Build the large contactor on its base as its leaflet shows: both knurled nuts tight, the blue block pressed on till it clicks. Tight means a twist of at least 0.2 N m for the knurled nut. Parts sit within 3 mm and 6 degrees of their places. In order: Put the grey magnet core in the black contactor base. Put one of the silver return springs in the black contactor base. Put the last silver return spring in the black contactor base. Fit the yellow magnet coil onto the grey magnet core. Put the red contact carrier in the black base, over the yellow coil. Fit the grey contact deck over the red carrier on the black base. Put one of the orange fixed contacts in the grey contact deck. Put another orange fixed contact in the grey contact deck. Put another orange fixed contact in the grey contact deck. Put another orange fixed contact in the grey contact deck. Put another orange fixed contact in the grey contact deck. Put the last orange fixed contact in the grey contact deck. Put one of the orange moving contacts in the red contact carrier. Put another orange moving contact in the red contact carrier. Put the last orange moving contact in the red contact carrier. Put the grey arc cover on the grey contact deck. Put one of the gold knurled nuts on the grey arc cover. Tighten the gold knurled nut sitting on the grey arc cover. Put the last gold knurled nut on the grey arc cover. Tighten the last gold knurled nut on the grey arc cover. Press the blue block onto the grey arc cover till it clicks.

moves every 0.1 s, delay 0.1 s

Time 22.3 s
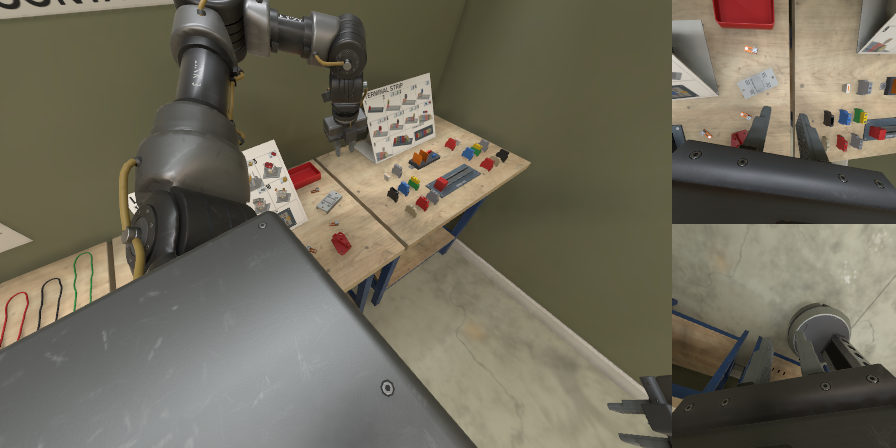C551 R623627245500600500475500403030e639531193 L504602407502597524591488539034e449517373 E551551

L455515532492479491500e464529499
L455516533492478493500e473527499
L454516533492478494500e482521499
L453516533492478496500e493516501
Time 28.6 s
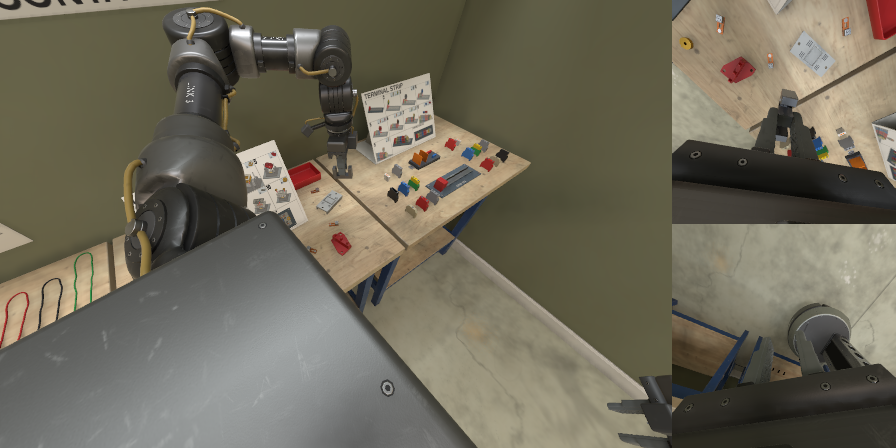C551 R623627245500600500475500403030e639531193 L508606384508600501518497598018e447525375 E551551

L539499456500500503500
L540500458500500503500e554483497
L541501459500500503500e558479492
L542501460500500503500e559482489
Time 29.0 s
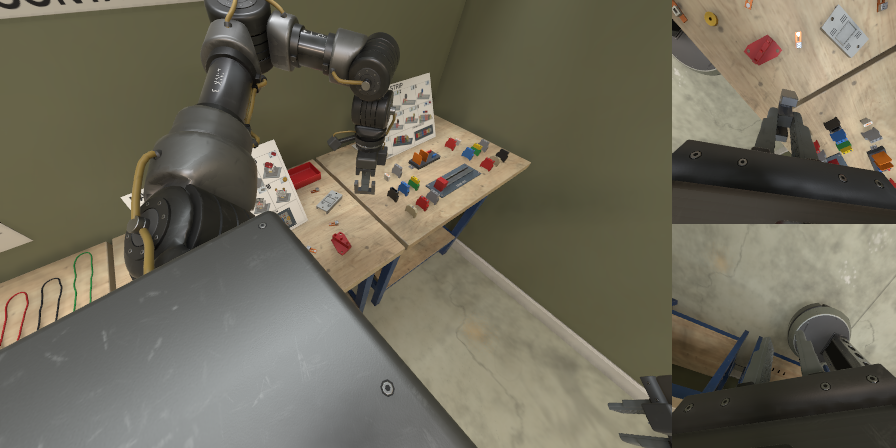C551 R623627245500600500475500403030e639531193 L523606369503600502518498598018e463521375 E551551

L542502459e558490487
L542503461500500502500e557495485
L542504462500500502500e557498482
L543504462e555500479
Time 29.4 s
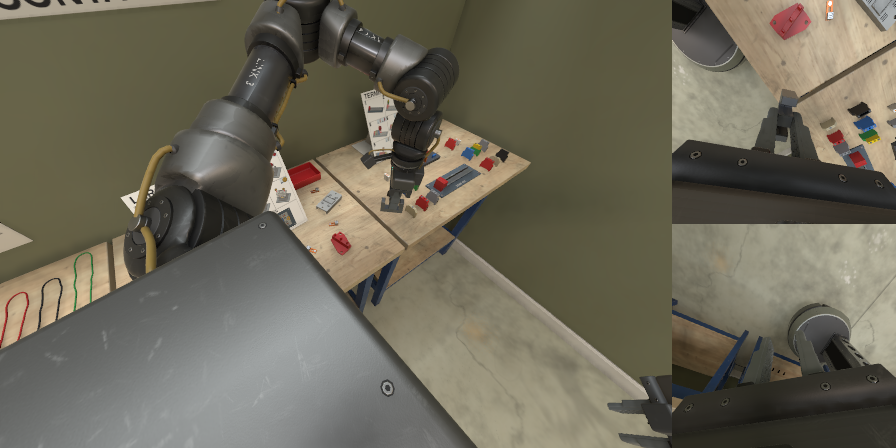C551 R623627245500600500475500403030e639531193 L540608353499600502518498598018e487516370 E551551

L543505462499500501500e552502476
L544505462499500502500
L543505464500500502500
L544506463
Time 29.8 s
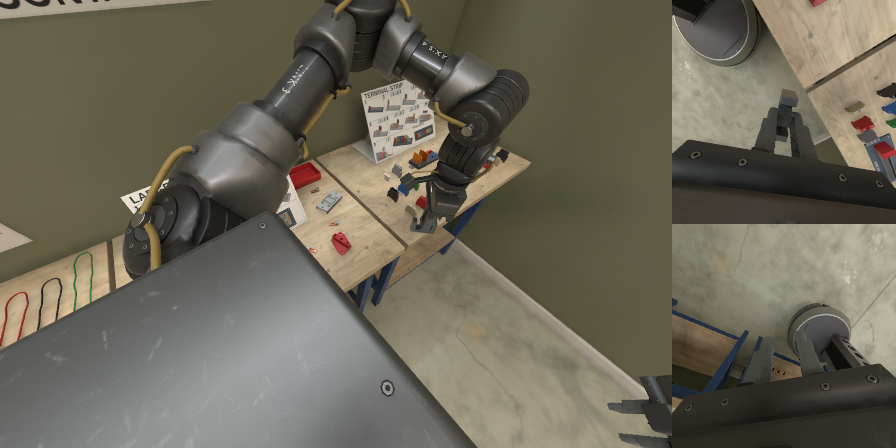C551 R623627245500600500475500403030e639531193 L560610336495600501518500598018e515517358 E551551

L544506463500500501500
L543507464e543508462
L539509469500500501500e537508463
L528511477e527510472
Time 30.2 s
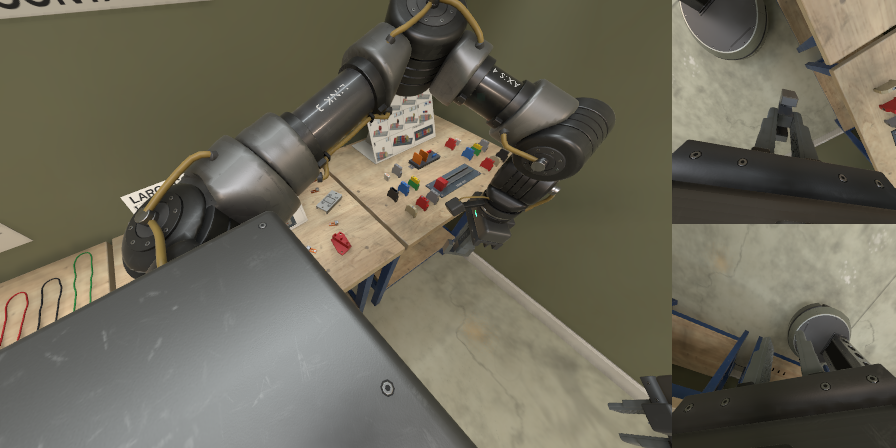C551 R623627245500600500475500403030e639531193 L579614321493600501518500598018e533521342 E551551

L517510486e516509483
L506505495
hold
hold
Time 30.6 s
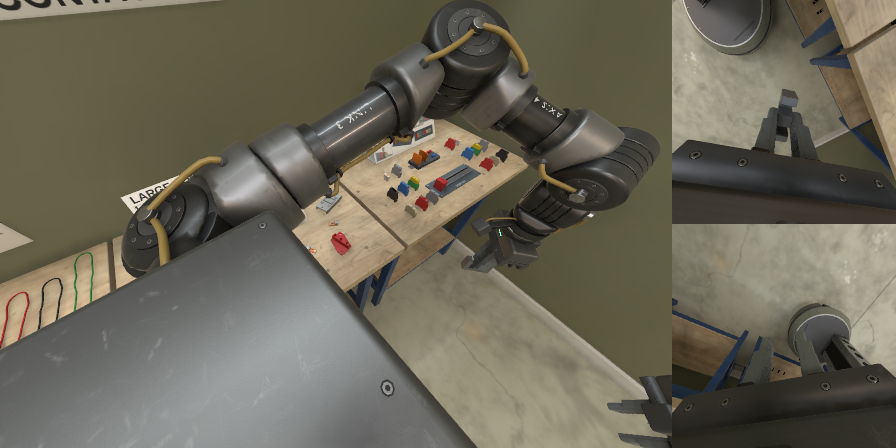C551 R623627245500600500475500403030e639531193 L585617316493600501518500598018e537524338 E551551

hold
hold
B493500500
L500499500 B480500500
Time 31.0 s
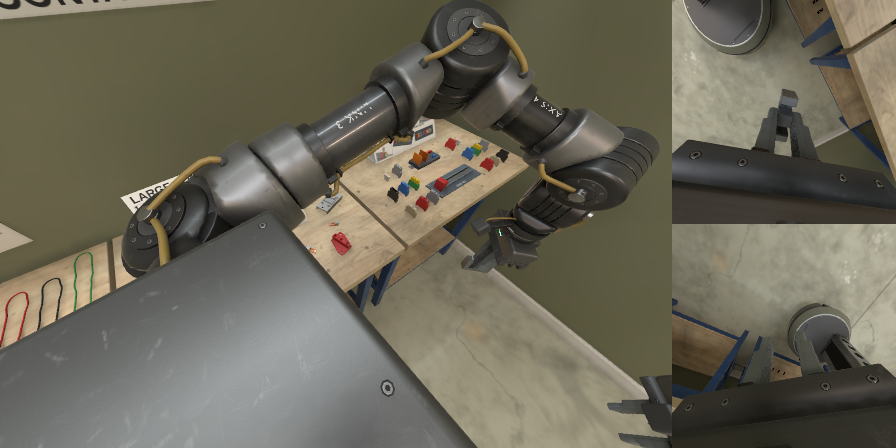C551 R623627245500600500475500403030e639531192 L585617316493600501518500598018e537523338 E551551

B466500500
B454500500
B445500500
B439500500
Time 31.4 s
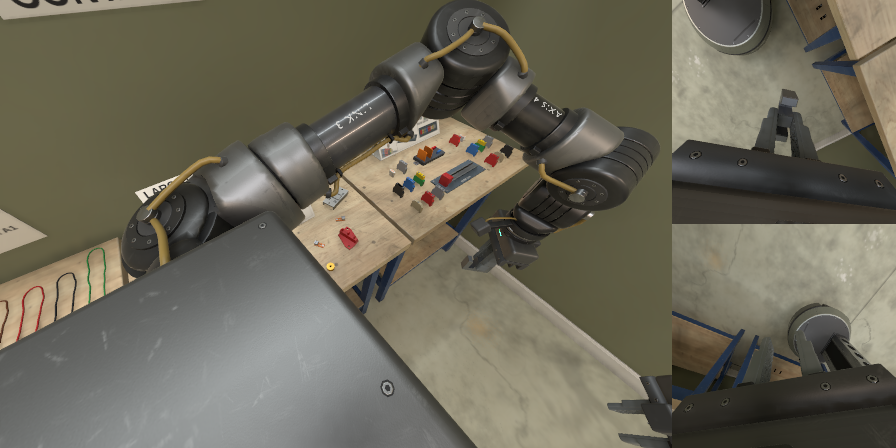C551 R622627244499600499475499403030e637531191 L584618315492600501518501598018e536523336 E551551

B440500500
B445500500
B454500500
B466500500
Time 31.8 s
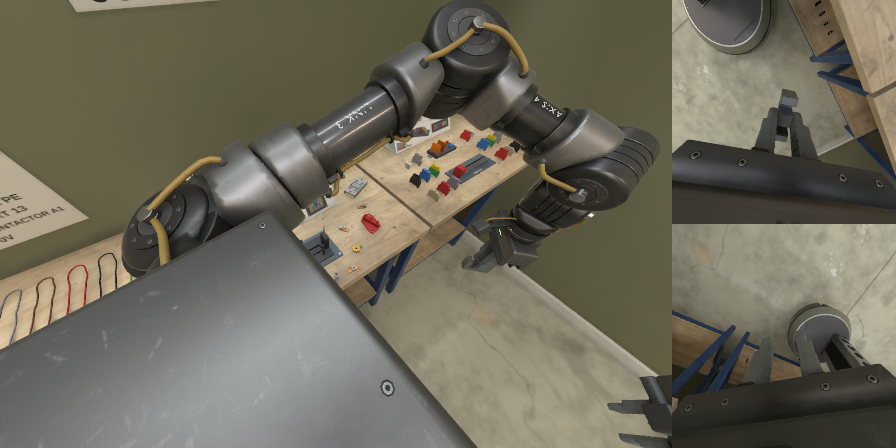C551 R624626245500600500475500403030e640531194 L585616316493600502518500598018e539524339 E551551

B480500500
B493500502
B500500509
B501500521
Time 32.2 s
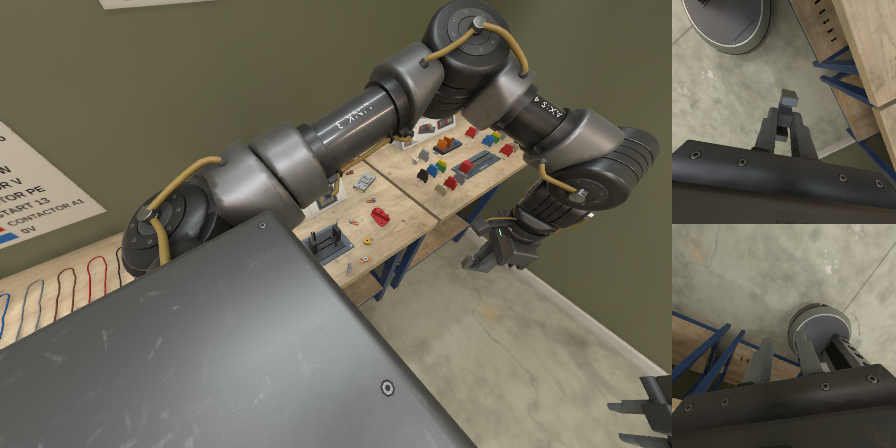C551 R624626245500600500475500403030e640531194 L585616316493600502518500598018e539524339 E551551

B500500533
R497498501 L497499501 B500500544
B500500553
R498499501 L497498501 B500500561
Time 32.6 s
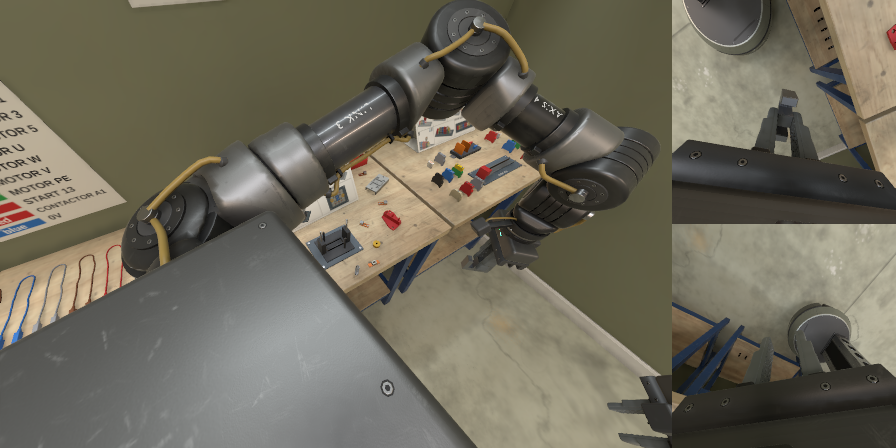C551 R623627245499600500475500403030e639531193 L585617316493600501518500598018e537524338 E551551

B500500569
R501501501 B500500574
B500500578
R498499501 L498499500 B500500581
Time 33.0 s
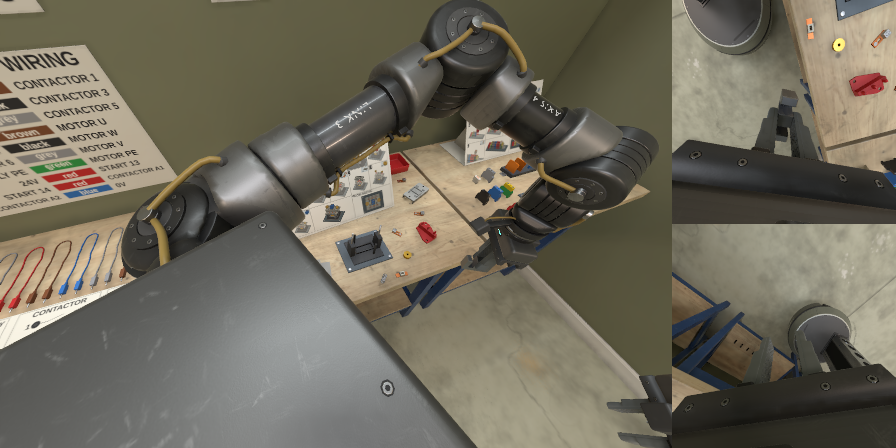C551 R623627245499600500475500403030e639531193 L585617316493600501518500598018e537523338 E551551

B500500582
B500500579
B500500578
B500500572
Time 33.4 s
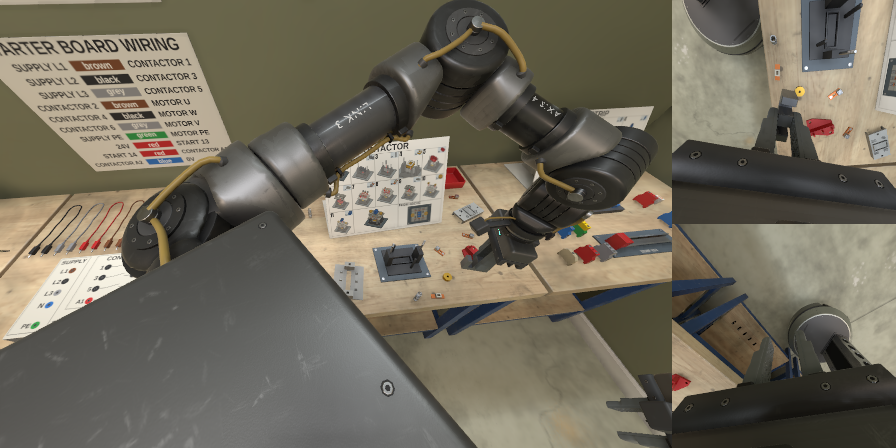C551 R623627246500600500475500403030e639531193 L585617316493600501518500598018e538524338 E551551

B500500565
B500500557
R500499498 B500500548
B500500539
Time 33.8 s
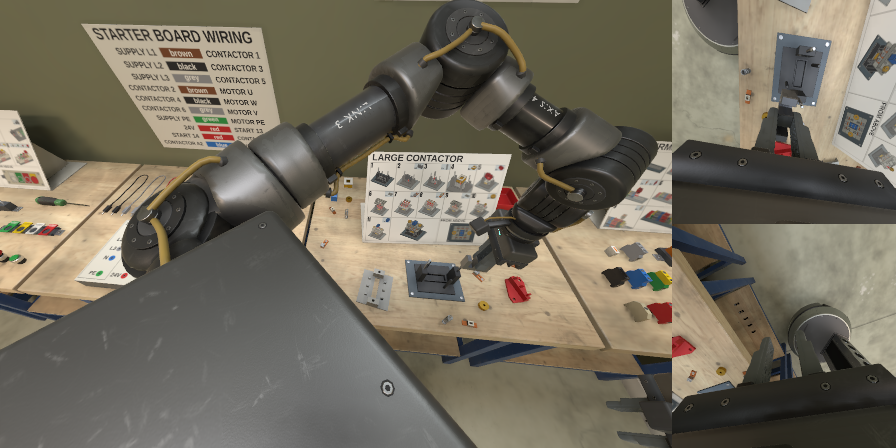C551 R623627245500600500475500403030e640531195 L585617316493600501518500598018e536524339 E551551

R500500498 L501499499 B500500527
L501499498 B500500516
R500500498 L501499498
hold
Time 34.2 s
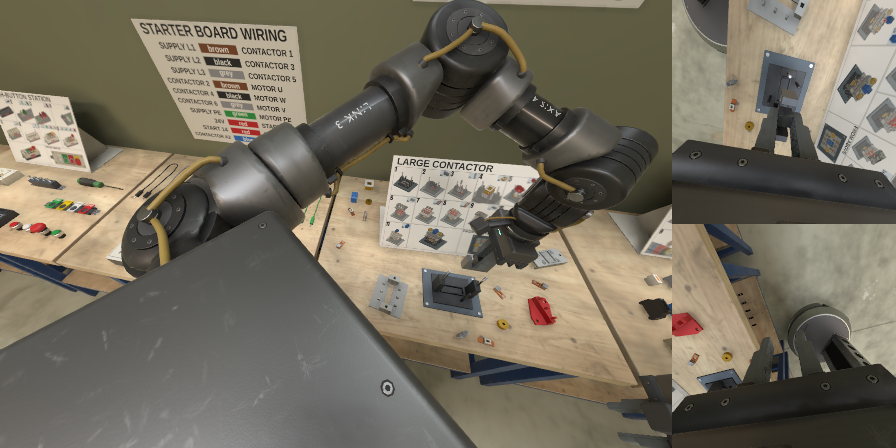C551 R623627245500600500475500403030e639531193 L585617316493600501518500598018e538524338 E551551

hold
hold
hold
L500511500
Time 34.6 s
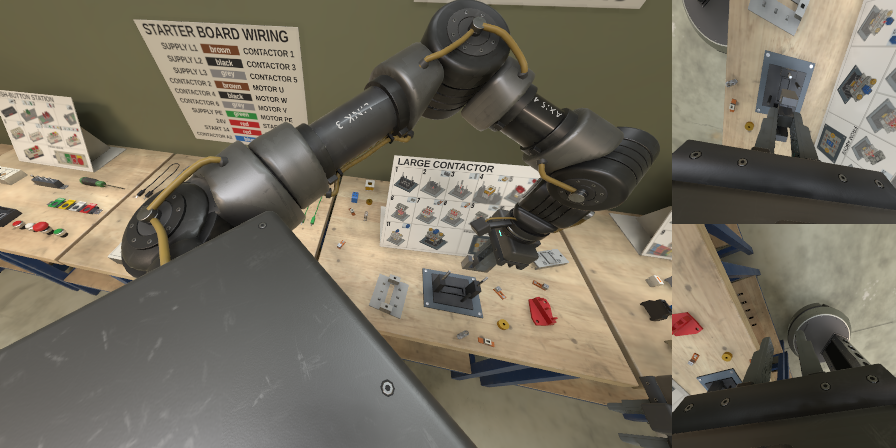C551 R623627245500600500475500403030e639531193 L585617316493600501518500598018e538524338 E551551

L500525500
L501540500
L502547500
L501551500500501500500
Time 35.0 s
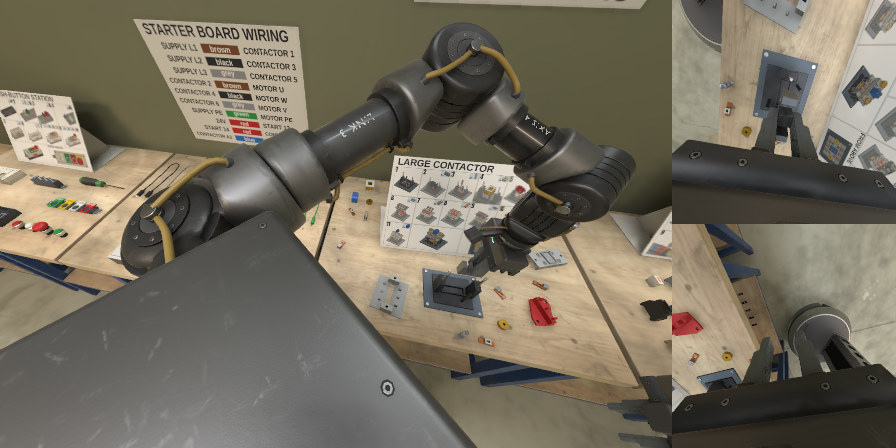C551 R623627245500600500475500403030e639531193 L585626316493600501518500598018e540531338 E551551

L500548500e507534496
L500540500e506526495
L500527499
L500513499
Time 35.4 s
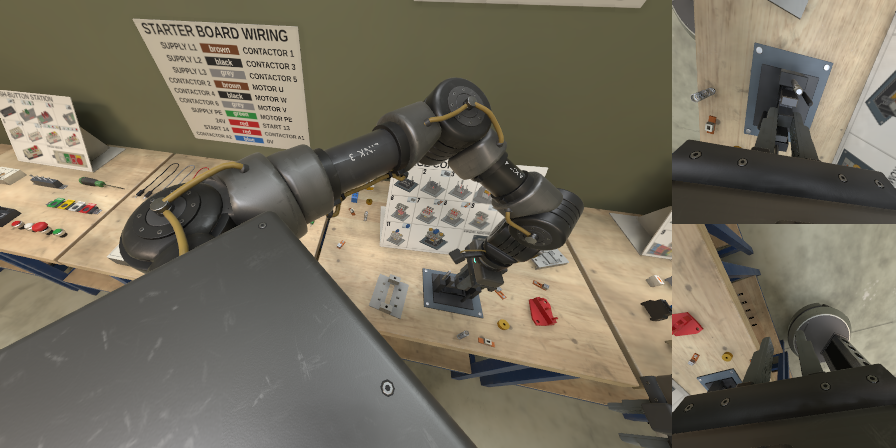C551 R623627245500600500475500403030e639531193 L586648316493600501519500598018e543546336 E551551

hold
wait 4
L499499500
hold
hold
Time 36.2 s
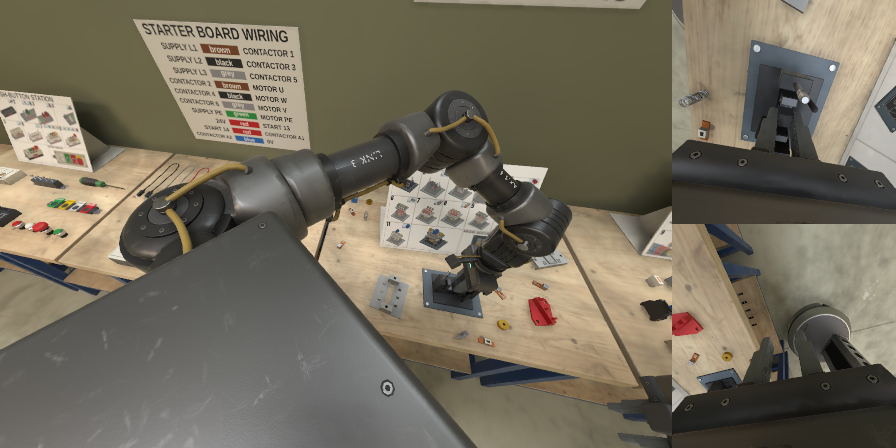C551 R623627245500600500475500403030e639531193 L586650316493600501519500598018e543547336 E551551

hold
L500500500
L501501500
L501503500500500501500
L501505500
L501506500
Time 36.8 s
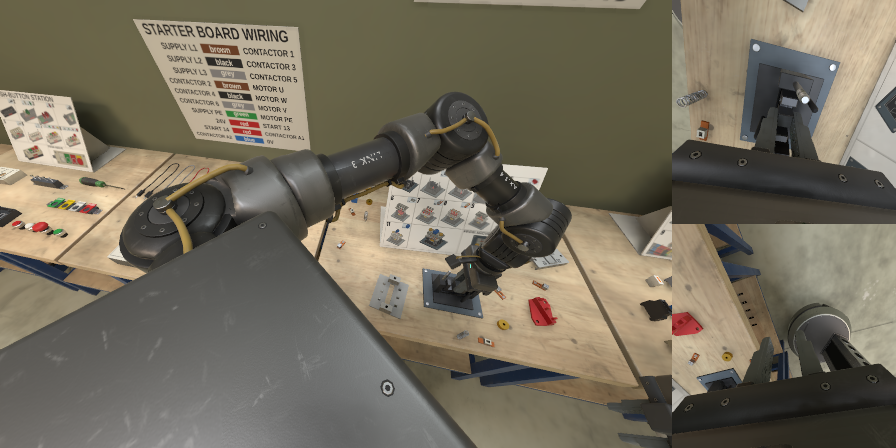C551 R623627245500600500475500403030e639531193 L586651316492600501519500598018e544548335 E551551

L500506500501500500500
L499504500
hold
L500501500
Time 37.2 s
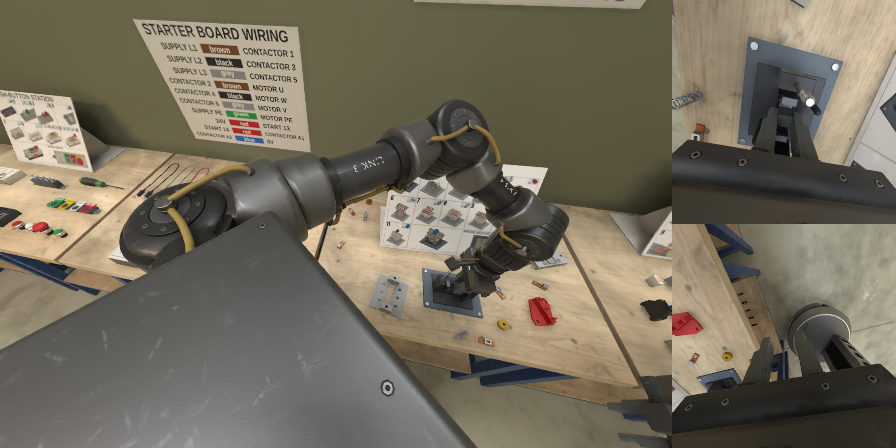C551 R623627245500600500475500403030e639531193 L586653316492600502519499598018e544550335 E551551

hold
hold
L500501500500500500510
L500501500500500500509
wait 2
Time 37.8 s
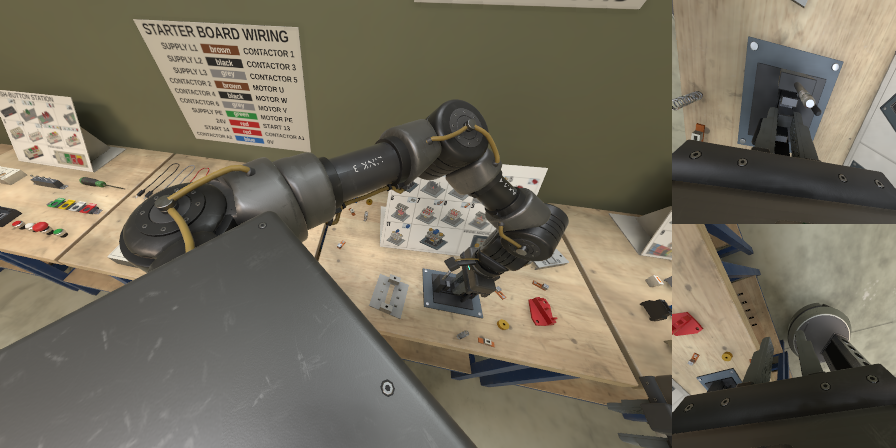C551 R623627245500600500475500403030e639531193 L586653316492600502519500598027e544550335 E551551

L500493500
L499481500
L499471501
L499468502
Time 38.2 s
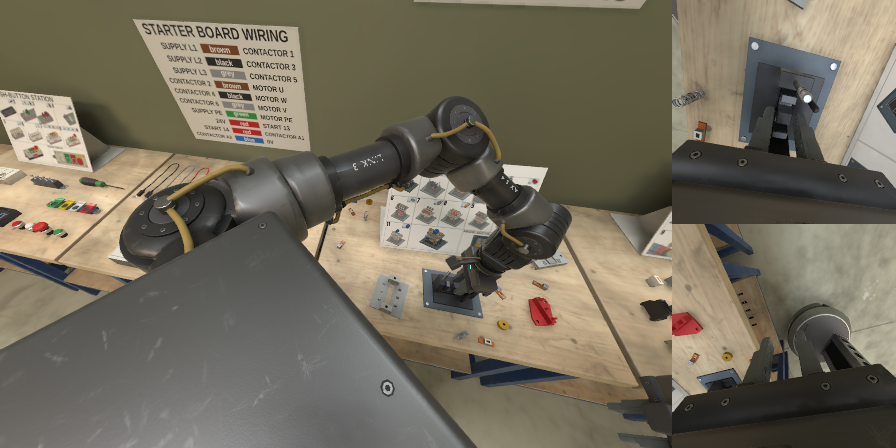C551 R623627245500600500475500403030e639531193 L586650316492600502519500598027e544548335 E551551

L496472511499499499500
L490478525499496498500e482482523
L481485536499495497500e472484534
L471489540499495497500e464486540
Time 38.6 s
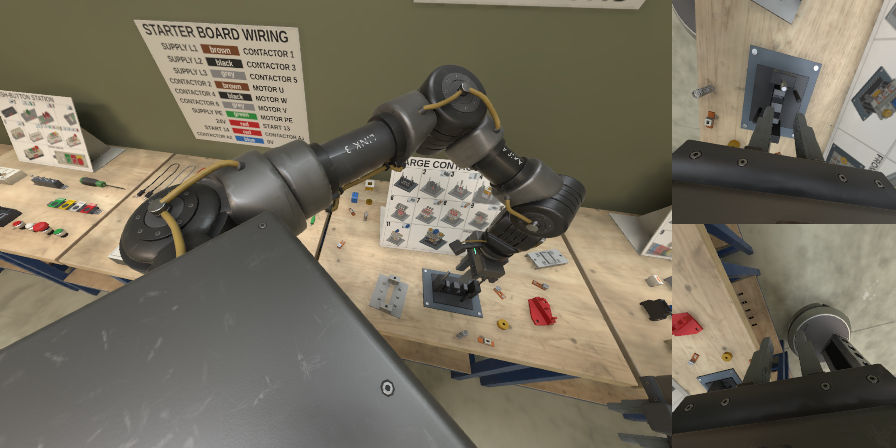C551 R623627245500600500475500403030e639531193 L583638323494600501516500599027e536537345 E551551

L463492539499496496500e458489542
L458493534500497496500
L456494530500497497500
L455496529500498497500
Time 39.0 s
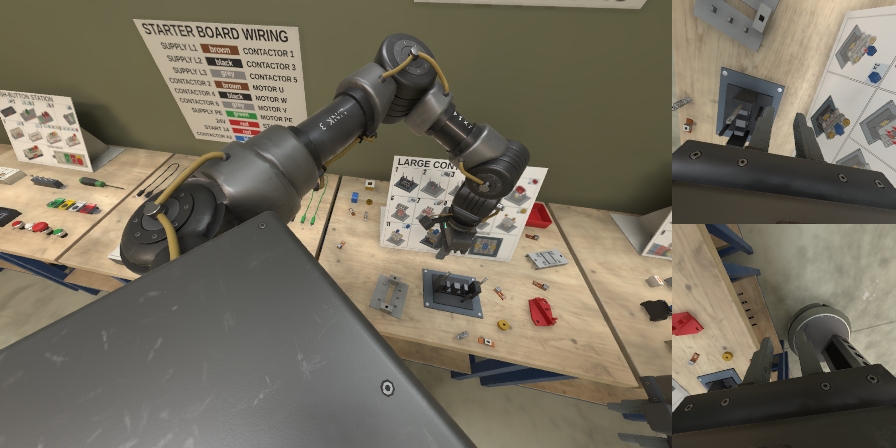C551 R623627245500600500475500403030e639531193 L570635336499600500511500599027e522534358 E551551

L455496531500498497500
L454497530500498496500e448494525
L454497530500498496500e445494522
L455496530500498496500
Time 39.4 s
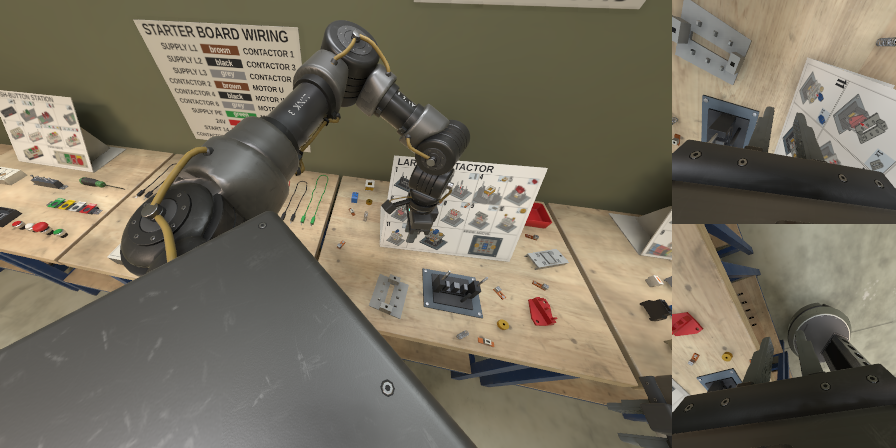C551 R623627245500600500475500403030e639531193 L549633350505600501507499600027e494532372 E551551

L459498533500499496500e439509518
L463501538500500495500e436515515
L470506543500501494500e441517510
L479509548500503494500
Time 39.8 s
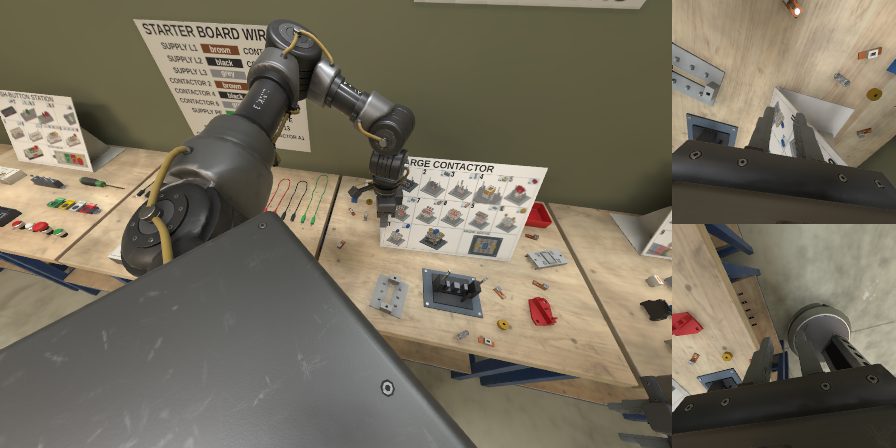C551 R623627245500600500475500403030e639531193 L532633364512599501506499600027e469536379 E551551

L487513548500504497500
L492516543499505500500
L497518530499504501500
L499519515
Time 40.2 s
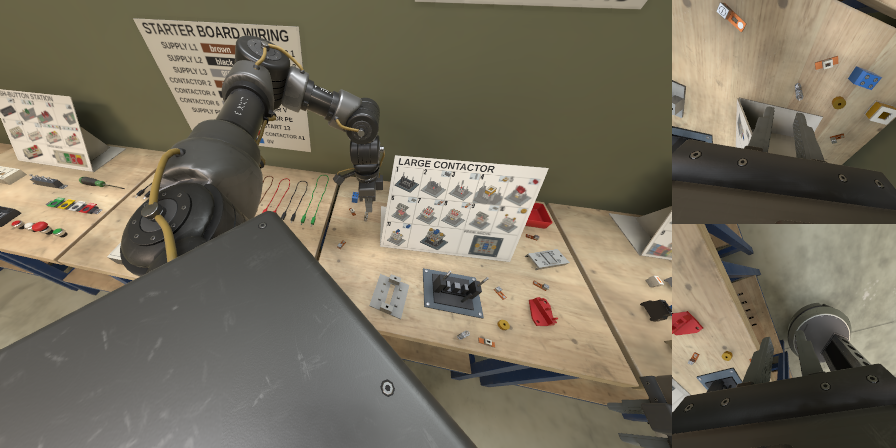C551 R623627245500600500475500403030e640531193 L527637381516599499511499599027e462540379 E551551

L500516505
hold
hold
hold
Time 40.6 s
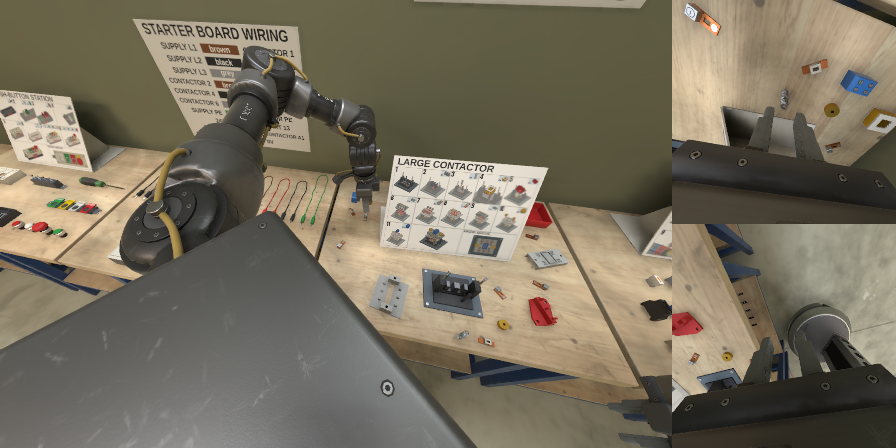C551 R623627245500600500475500403030e639531193 L527643385516599498513500599027e463544379 E551551

L500500499500500501500
hold
hold
L501511500
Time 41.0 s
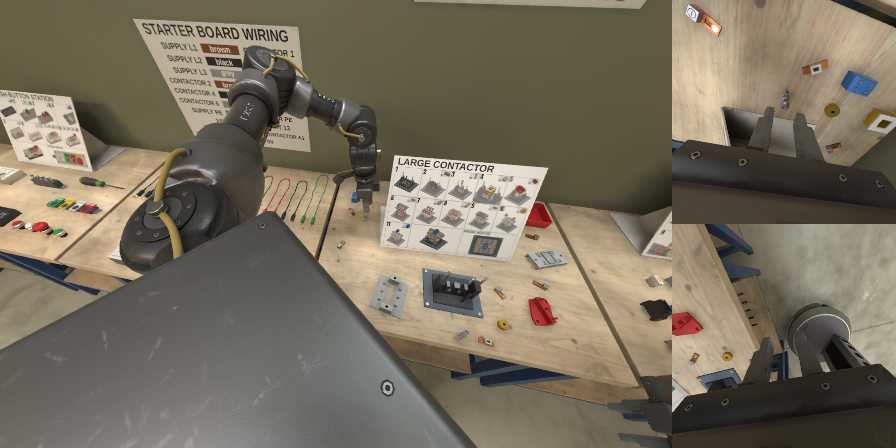C551 R623627245500600500475500403030e639531193 L527643385515599498513500599027e464544379 E551551

L502521500
L502524500e505519501
L501519501
L500511500
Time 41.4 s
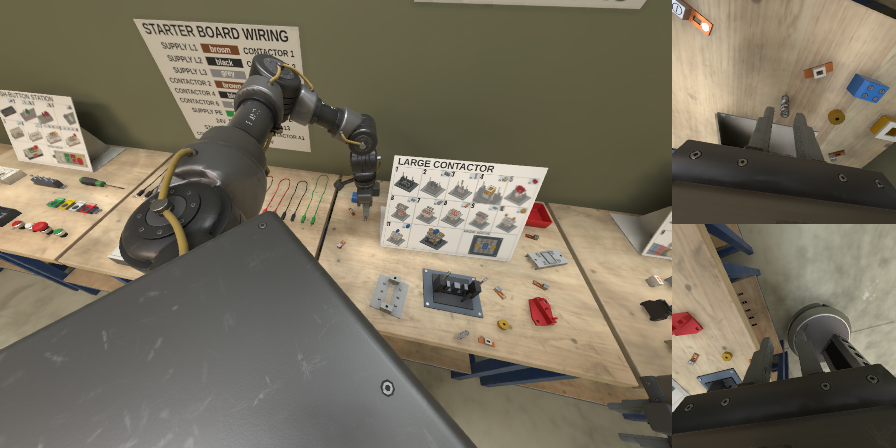C551 R623627245500600500475500403030e639531193 L527651385515599498513500599027e466550380 E551551

hold
hold
hold
hold
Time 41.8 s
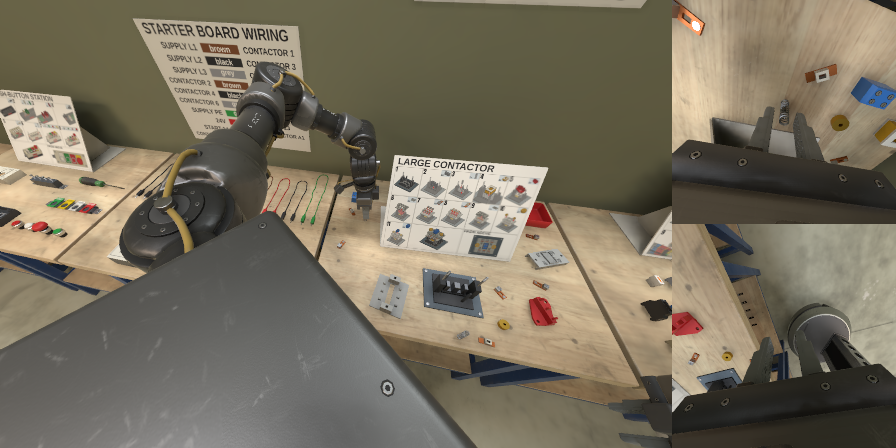C551 R623626245500600500475500403030e639531193 L527653385515599498513500599027e466550380 E551551

L500500500500500500482
hold
hold
hold
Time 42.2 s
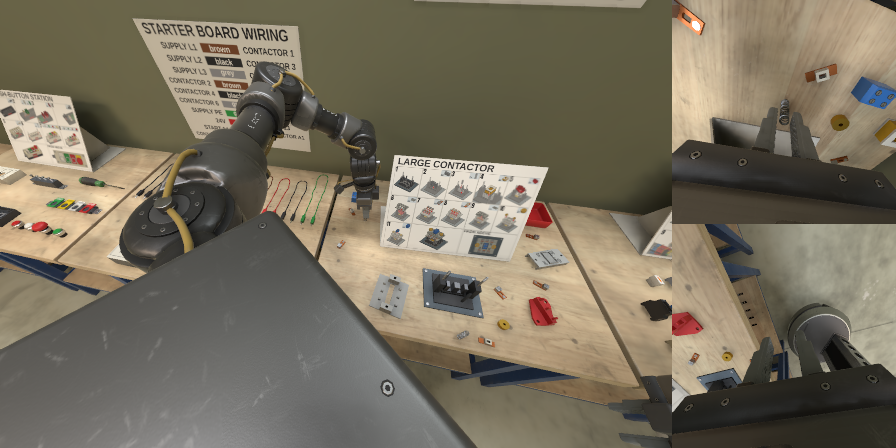C551 R623626245500600500475500403030e639531193 L527653385515599498513500599012e466550379 E551551

hold
hold
L500494500500500499506
L500483500
L500474492501504498500
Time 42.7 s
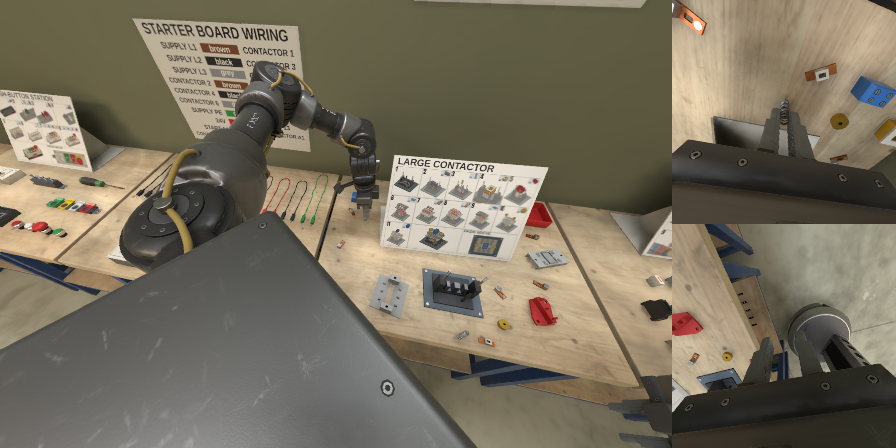C551 R623627245500600500475500403030e639531193 L527651385515599498513500599012e465550379 E551551

L500471479503510495500
L501472466504517494500
L503472456504523494500
L509475453503529497500e506484499
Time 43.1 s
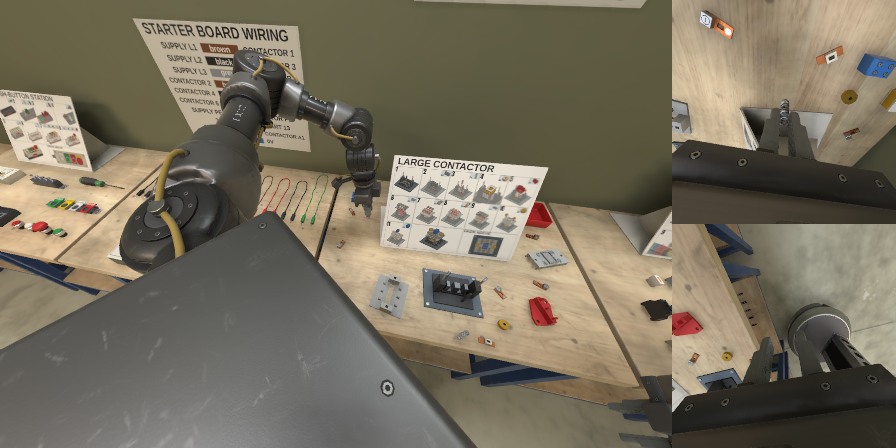C551 R623626245500600500475500403030e639531193 L528640375522598500529494595012e459545379 E551551

L519481455502533501500
L528487460501535505500
L535491464501535505500
L539493466501535504500e560486490
